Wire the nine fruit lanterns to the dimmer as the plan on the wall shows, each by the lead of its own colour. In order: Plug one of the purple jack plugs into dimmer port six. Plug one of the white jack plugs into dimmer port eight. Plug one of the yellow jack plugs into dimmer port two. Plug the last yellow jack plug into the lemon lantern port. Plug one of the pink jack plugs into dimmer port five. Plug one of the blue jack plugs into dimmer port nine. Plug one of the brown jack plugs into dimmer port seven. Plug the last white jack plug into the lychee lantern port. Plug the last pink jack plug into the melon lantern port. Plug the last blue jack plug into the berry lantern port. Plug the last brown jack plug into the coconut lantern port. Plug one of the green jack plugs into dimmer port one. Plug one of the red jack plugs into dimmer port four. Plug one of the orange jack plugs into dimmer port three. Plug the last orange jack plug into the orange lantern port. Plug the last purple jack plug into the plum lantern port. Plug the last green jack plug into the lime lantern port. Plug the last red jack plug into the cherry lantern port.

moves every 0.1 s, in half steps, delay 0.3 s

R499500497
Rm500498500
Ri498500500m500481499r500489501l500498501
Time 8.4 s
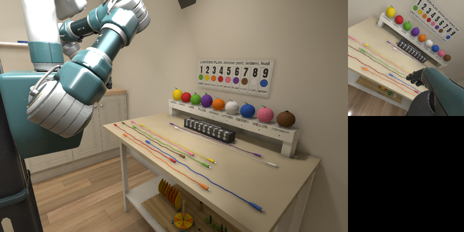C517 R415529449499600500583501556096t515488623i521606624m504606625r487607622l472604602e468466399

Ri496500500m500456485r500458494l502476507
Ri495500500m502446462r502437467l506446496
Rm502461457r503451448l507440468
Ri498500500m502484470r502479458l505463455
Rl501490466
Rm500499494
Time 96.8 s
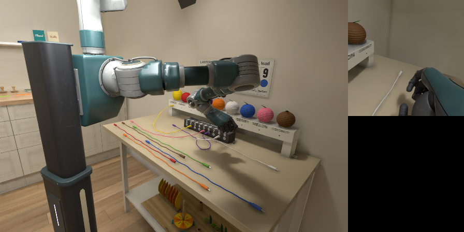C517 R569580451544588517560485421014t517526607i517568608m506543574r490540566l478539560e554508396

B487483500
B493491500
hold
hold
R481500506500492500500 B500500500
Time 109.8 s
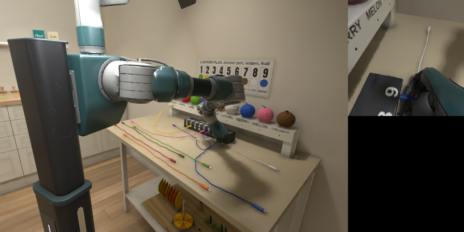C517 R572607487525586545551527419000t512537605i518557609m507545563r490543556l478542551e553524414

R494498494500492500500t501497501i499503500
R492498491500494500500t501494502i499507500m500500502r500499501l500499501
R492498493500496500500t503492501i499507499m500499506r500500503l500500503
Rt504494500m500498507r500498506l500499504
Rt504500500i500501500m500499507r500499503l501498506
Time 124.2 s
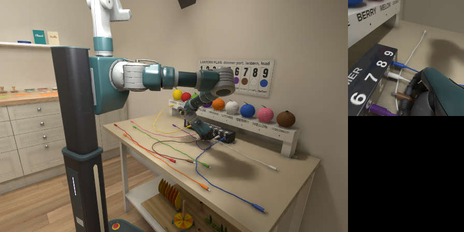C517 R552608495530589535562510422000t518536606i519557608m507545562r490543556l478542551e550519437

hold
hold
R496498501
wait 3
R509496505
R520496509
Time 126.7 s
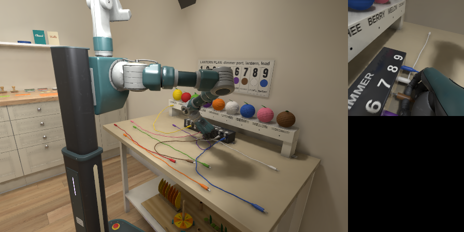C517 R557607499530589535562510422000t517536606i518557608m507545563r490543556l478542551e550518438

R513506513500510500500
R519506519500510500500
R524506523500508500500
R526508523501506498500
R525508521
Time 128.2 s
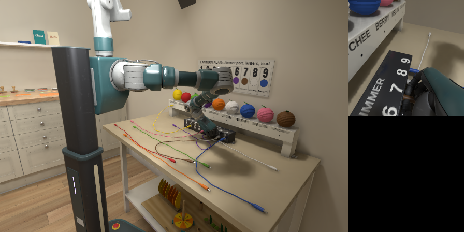C517 R561606503532589534558510419003t515535605i518560609m507545563r490543556l478542551e550518441

hold
R497498497i499504502
R496484494
R495464490i499504502
R494442485
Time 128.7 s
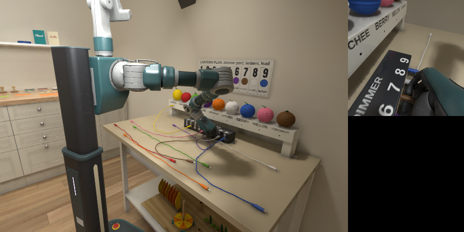C517 R560605502531589534560510421006t515532605i518561607m507545563r490543556l478542551e550518440

R495430477500504500500t501500501i500499500m500499505r500499502l500499501
R508440463500516500500t502500501i501497499m500499506r500498506l501498505
R523460449498528499500t502496501i500501499m500500506r500499504l500499504
R536482440496534499500t501495500i500504499m500500506l500499502
R543494438497538497500m500500505r500500502l500500502e499494470
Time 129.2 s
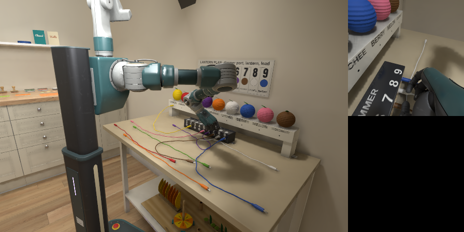C517 R561592496532589533556510418007t516532606i518564609m507544567r490541559l478540553e550513431

R544500435497538497500m500499504
R544500435496538499500
R544500435498538499500r500500502l501500502
R546498437498540499500
R544500435496540499500r500500502
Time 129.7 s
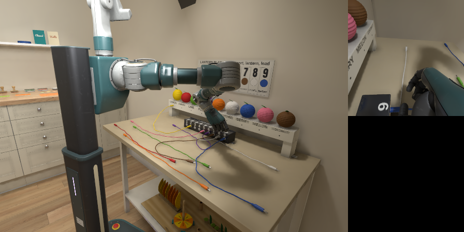C517 R571590481541589519529507405014t517527606i518568608m507543574r490541563l478540557e550512424

R544500436496538499500l500500501
R544500435496538499500r500499501
R544498435498538499500
R544498435497538501500r500499501
R546500435497538501500
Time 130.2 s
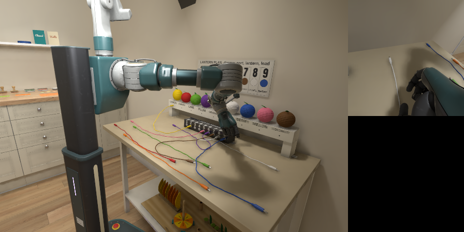C517 R584590463546589501494505400014t517527606i518568608m507543574r490541565l478540559e550514416

R546506437496538501500
R546514437496538499500
R543526438498538499500
R543538440497536501500e505514535
R536542447497530501500
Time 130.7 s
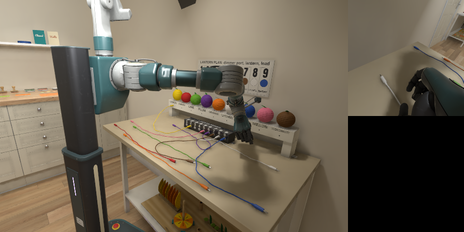C517 R597591445542589483459502409014t517527606i518568608m507543574r490540566l478540559e549515413

R530534459498524499500
R514520475500514500500
hold
hold
hold
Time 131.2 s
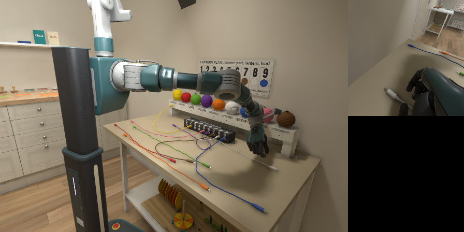C517 R607601431535589470435499424014t517527606i518568608m507543574r490540566l478540559e550519421

R483496486
R471494474
R462490462
R460488462
R461490464
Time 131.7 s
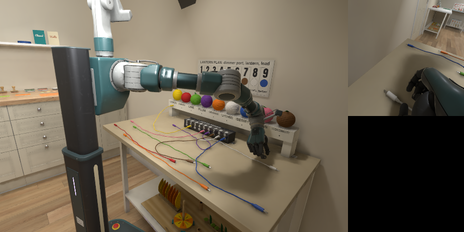C517 R606601429535589470435500424014t517527606i518568608m507543574r490540566l478540559e550520420

R468492470
R478494482
hold
hold
R498500499
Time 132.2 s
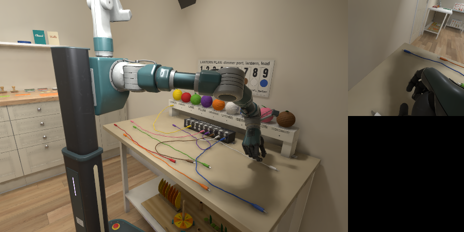C517 R597599420535589470435500424014t517527606i518568608m507543574r490540566l478540559e547517404

R502500501
R518504516500502500500
R535508535500504500500
R546510545
R545508542501502498500
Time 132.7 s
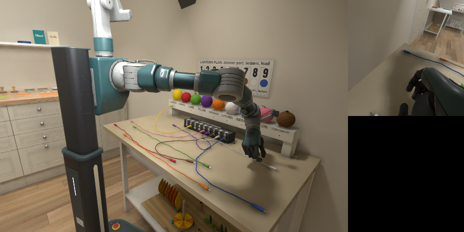C517 R597599420535589470435500424014t517527606i518568608m507543574r490540566l478540559e547517404

R525504525501502498500
hold
hold
hold
R497498501
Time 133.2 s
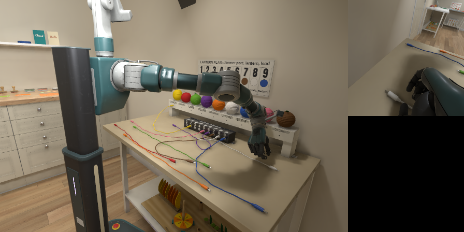C517 R607601430534589469433500426014t517527606i518568608m507543574r490540566l478540559e550521421

R497498501
R501506492t500501500i500499500
R511520474t500503500i500497499m500500499r500500499
R515532467500498500500t500502500i500498500m499500500r500501500
R512538470i500498499
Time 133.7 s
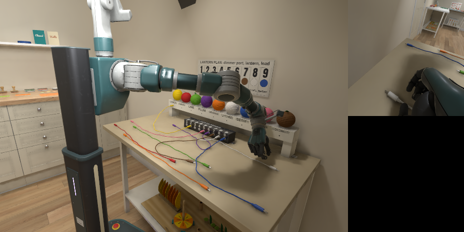C517 R607601429534589469433500426014t517527606i518568608m507543574r490540566l478540559e550521421

R506536481t501505498i501495498m500500498r500500498l501500498
R501528492t500499500i500499500m500500501r500499500l501499500
R498518499t500502499i500497499m500500499r500500499l501500500
R496506499t500498501i500501501m500501502r500500501l500500501
Ri500501501l500500501
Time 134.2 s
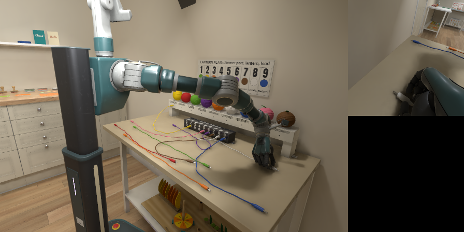C517 R611611423534589469434499425007t518531605i518563606m506543573r490540565l479540558e550525423

Rt500500501i500499501m500500501
Rt500504499i500496499m500500497r500501498l500500498
Rt500507498i501493498r500500497
Rt500509497i501492497m500500497r500500497l501500497
Ri501494498m500500497r500500497l501501497
Ri501494498m500500497r500500497
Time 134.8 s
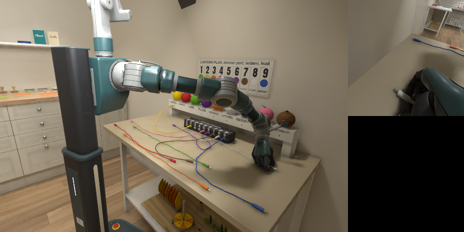C517 R611612423534589469434500425005t518533605i518561606m506543572r490541565l479539558e550527425

Rt501506499m500500497r500500497l500500498
Rt501506498i501493497m500500497r500501497l500500498
R496494499t501507498m500500497l500500498
R496482499i501492497m500500497r500501497l500501498
R496468499t501506498i501493497l500501498
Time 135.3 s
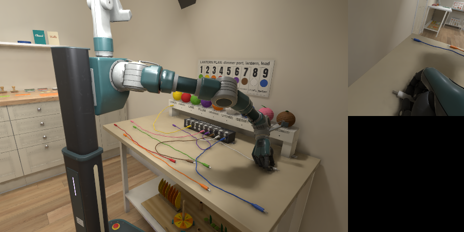C517 R611612423534589469434500425000t518536604i519558606m506544568r490540560l479540555e550527425

R494458498t501503499i501496498m500501498r500501498
R491448501500498500500t501502500i501497499l500501499
R485434506501494498500r499502500e499462464
R476436515503486497500
R465452529503476497500t501504498i500495498
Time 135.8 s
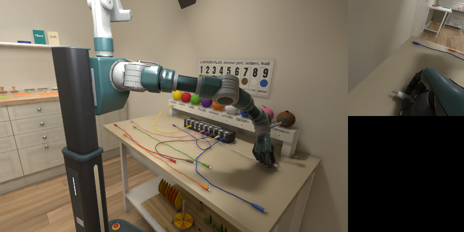C517 R611607423534589470434500425000t517536605i518558607m506544564r490541557l478541551e550524421

R458468539505468497500t501505497i500495497
R455476546506466496500t501506497i501494497r500500499
R453480548506464496500t501507497
R453480548508464496500t501508496i501493496
R453478546507464498500t501509496i501492496
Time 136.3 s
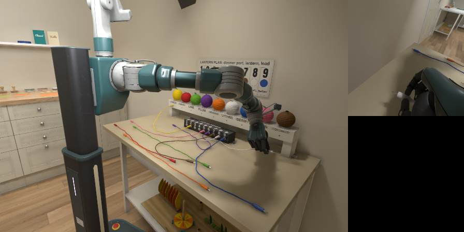C517 R604593431541589480450504413000t518536606i518557607m506545563r489543557l478542551e547516406

R453478546507464498500i502492495
R455480548509464499500t501508497i502493496
R455480548509464499500t501507497i501493496
R455480553508464501500t501507496
R458482558508464501500t501504498i501495497m500501499
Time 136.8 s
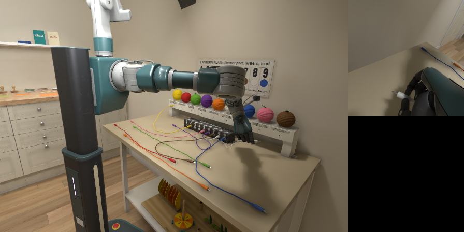C517 R592588444547588501482511402000t518536606i519558608m506545563r490543556l478542551e545515398

R461486567508464501500i501496498m500501500
R463490576508464501500
R464494583508464502500m500500501
R468496593508462502500
R470496598508462502500
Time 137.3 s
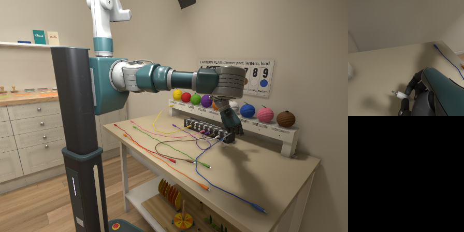C517 R582583459544588521511518402000t518536606i519558608m506545563r490543556l478542551e544515398

R470498599508464502500
R477504598508466502500
R489512597508468502500
R501520587505474504500e506480565
R509524570503482503500t501505498i501495497
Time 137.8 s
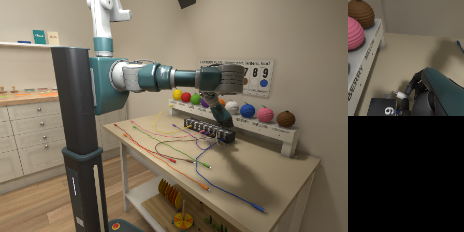C517 R574583485531586540543525413000t518536606i519558608m506545563r490543556l478542551e548514410

R512516548504488501500t501506497i501494496m500500499
R508508521t501507497i501493496
R504500506t501508496i501492495
R501498503t501505498i501495497
Rt501503499i501496498
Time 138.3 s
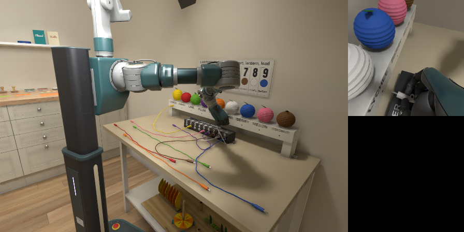C517 R574589507519585548559529425000t518536606i519558608m506545563r490543556l478542551e550511425

hold
R498498499t500504498m500500501
hold
hold
R499496502
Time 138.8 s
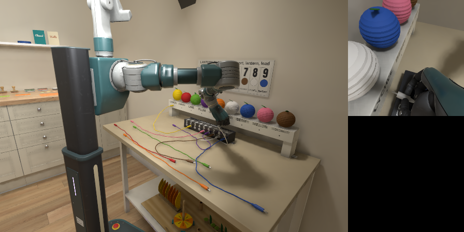C517 R575588507519585549559530425000t518536606i519557608m506545563r490543556l478542551e550512426

R501494504
R500494506
R501498504
R503498505
R503498505
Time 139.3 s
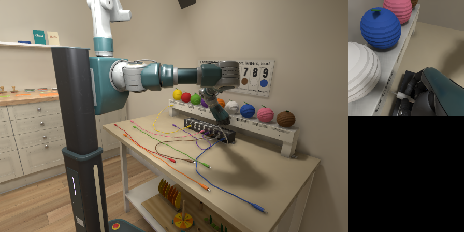C517 R576588508519585549559530425000t518536606i519558608m506545563r490543556l478542551e550511426

R504498506
R505500504
R503498503
R499498502
hold
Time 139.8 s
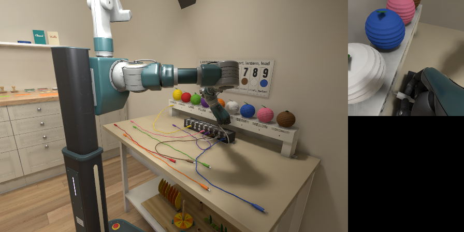C517 R577588510519585549559530425000t518536606i519558608m506545563r490543556l478542551e550511428

Rt501505497i501495497
Rt501508496i501492496r500500501
Rt502514492i503487492m500499501l501500501
R499498502t503521487i504481487
R502498501500504500500t503523485i505479485m500500499
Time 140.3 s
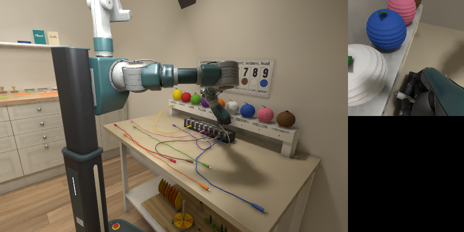C517 R578588510519585549559530425000t518536606i519558608m506545563r490543556l478542551e550511428

R504496501500508500500r500500499
R508496502500510500500t504523484i505478484l500500499
R511496506501510498500
R514498509501510498500
R515498513500510500500
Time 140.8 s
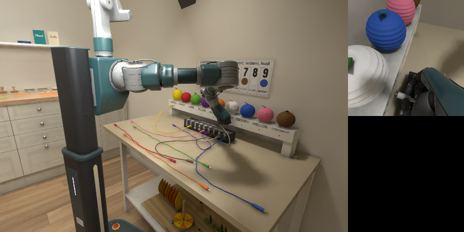C517 R578588510520585548557530424000t517537606i518558608m506545563r490543557l479542552e550511429

R520498517
R523496520501504498500
R518498514
Rt507522486
R514500509500498500500t507515491i504483488m500499502r500499502l500499501
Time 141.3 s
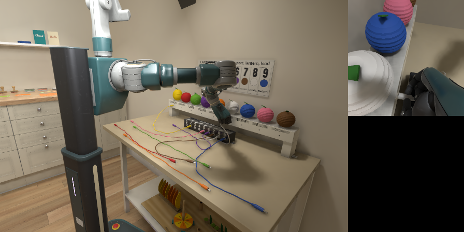C517 R580588512524585546552530420000t514538605i518558609m506545563r490543556l478542551e550512434

R511500506500494500500t505502499i501496495m500499506r500497504l501498505
R511500506500492500500t505491503i500506499m500497508r500498508l501498507
R507500504500492500500t504489503i499508499m500499508r500499507l501499506
R494498498500492500500t503489503i499509501m500499504l500500504
R489496494501492498500t503491502i499503501m500500502r500500502
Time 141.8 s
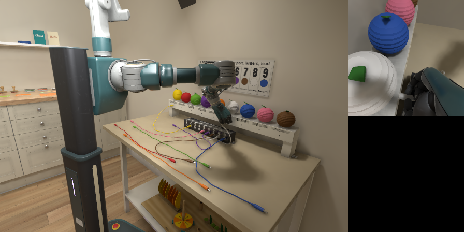C517 R581588512523585546553529420000t513537605i518558608m506544565r490541558l478540552e550512434

R491498495t503494500m500501503l500500502
Rt501498499i500499500m500501502r500500501
R496498499t499503499m500501501
hold
hold
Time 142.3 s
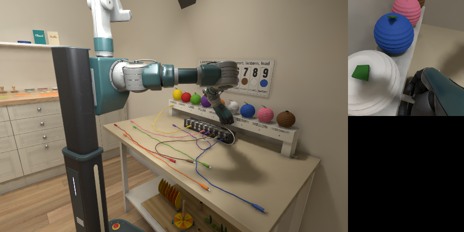C517 R582588513521585548558529424015t519524607i517567608m506542573r490540565l478539559e551512432

Rl500500499
R495490496
R494474492
R488454486500498500500
R476438482500496500500
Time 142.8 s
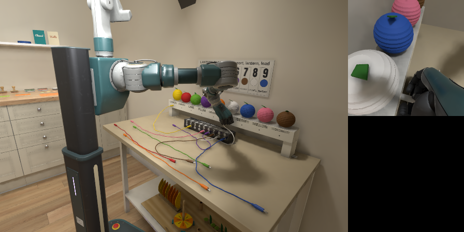C517 R581587512521585548558529424012t518527607i517566608m506543574r490540566l478539559e550511431

R456442486500492500500
R432462497499484497500e498484487
R410484506497478497500t500499500i500501500
R398496515495476496500
R395502520495474496500i500501500
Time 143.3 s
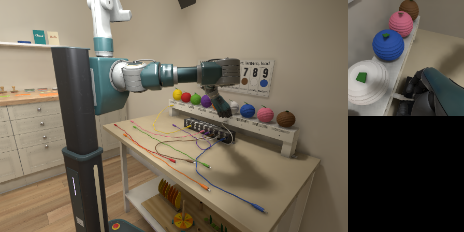C517 R575575509519585549561529426012t518527606i517566608m506543574r490540566l478539559e550509425

R395506527497472497500
R395508531497470497500
R398510536497470495500e495490561
R400512541497470495500
R400512541497468495500
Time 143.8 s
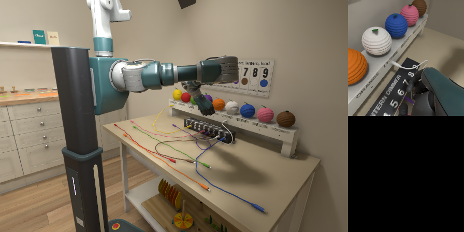C517 R548575515510586549578524442014t518527606i517567608m506543574r490540566l478539559e550507430

R400512541497468495500
R400512541497468495500
R400514541497468495500
R400514541499470496500e466498584
R400512541499470496500e463500581
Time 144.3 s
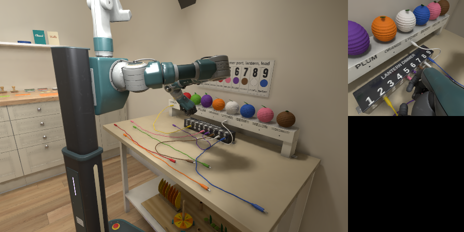C517 R521578525500587549592519466014t518527606i517567608m506543574r490540566l478539559e547506449

R400510541500468494500e457508579
R400512541500468494500e457510574
R400512541499468496500e449508574
R400514541499470496500
R400514541502470494500
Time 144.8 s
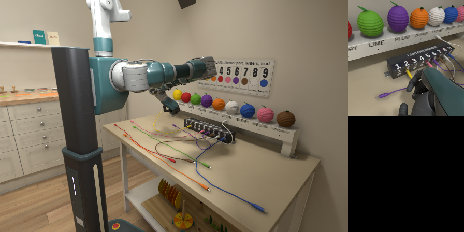C517 R495582537491588546599514494014t518527606i517567608m506543574r490540566l478539559e538507472

R400512543502468494500
R400512541502468494500
R400512541502468494500
R400512541504468495500
R400516541504470495500
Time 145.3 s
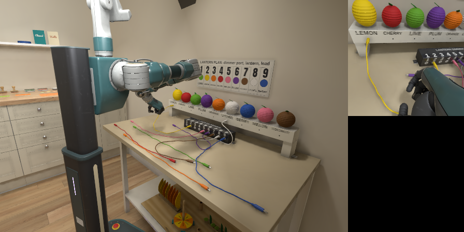C517 R468586548482589542597509522014t518527606i517567608m506543574r490540566l478539559e523510491

R403522540503470497500
R407530539503470497500
R413540535504472495500e451572520
R424546528503476497500e464602507
R441546521503482499500e473598498
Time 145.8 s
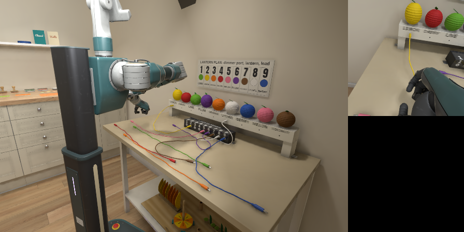C517 R442591559475589538587504549014t518527606i517567608m506543574r490540566l478539559e505514504

R462532513503488499500e481570494
R484516505
hold
hold
hold
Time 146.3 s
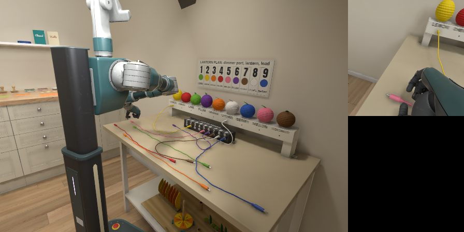C517 R426601565471589535578501563014t518527606i517567608m506543574r490540566l478539559e495533507

hold
hold
R501502496
hold
hold
hold
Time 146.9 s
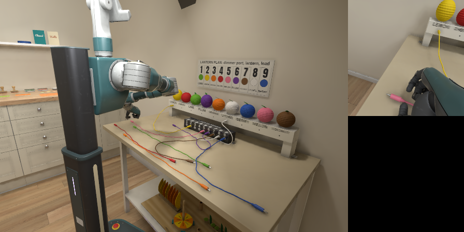C517 R426601565471589535578501563014t518527606i517567608m506543574r490540566l478539559e495534506

R496514513t500501500i500499500e492522498
R493530529t500504499i501496499m500500499r500500499e484548493
R493540529500502500500t500502500i500498500m499500500r500499500e483558488
R496540520t500502499i500498499m499500500r500500499e483554486
R497534510t500505498i500495498m500500498r500500498l501500498e490544486
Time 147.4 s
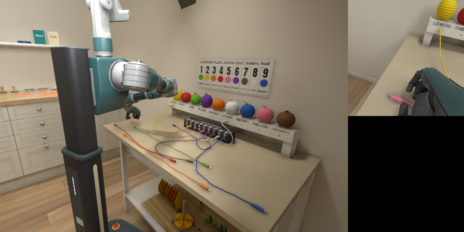C517 R426603567471589535578501563013t518527606i517567608m506543574r490540566l478539559e495536506

R499526502t500499500i500499500m501500500r500501500l501500500e494534487
Rt500502500i500497500m500500499r500500499l501500500e498518493
R501504498t500498501i500502501m500500502r500500502l500500501
Rr500500501l500500501
Rt499503501i500496501
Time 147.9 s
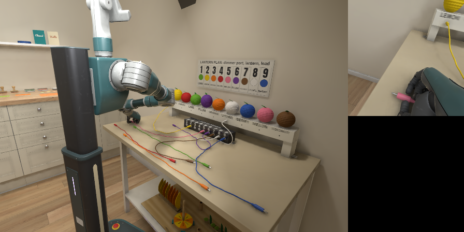C517 R425612571471589536578501562007t518531605i518562606m506543573r490540565l479539559e491549503

Ri500496501
Ri500496501
Rt500503500i501495500
hold
Rt500499500i500499500
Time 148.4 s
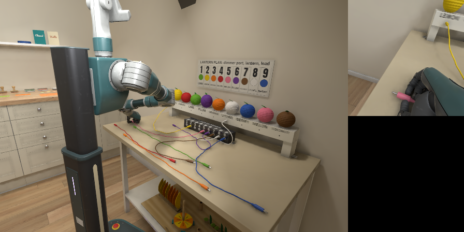C517 R425612571471589536578500562003t518533606i518559608m506543574r490540566l479539560e492549502

Rt500502498i500498498m500500499r500500499l500500499
Rt500506497i501495497m500500497r500500497l500500497
Rt500508496i501493496
Rt500507497m500500497r500500497l501500497
Rt500508497i501492497m500500497r500500497
